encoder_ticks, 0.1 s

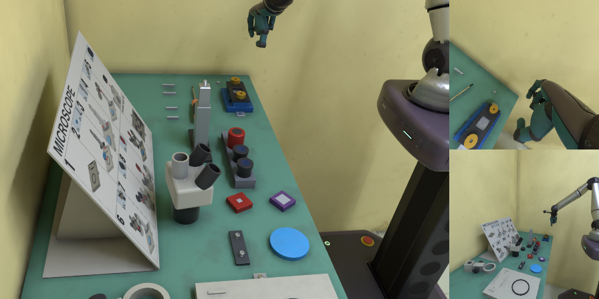R joints 70 29 48 111 104 -53 -73, 414 -319 165, 0 -2 -100, 8 -100 2, 29, tips 16 16 107, 16 78 108, 7 44 75, -10 40 66, -21 39 60. Torso joints 648. Base. Camera 727 803 637, -19 -79 -59, -98 16 10
2848,2382,2589,3309,3232,1443,1219,29,16,16,107,16,78,108,7,44,75,-10,40,66,-21,39,60,648,0,0,2048

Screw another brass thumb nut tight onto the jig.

done
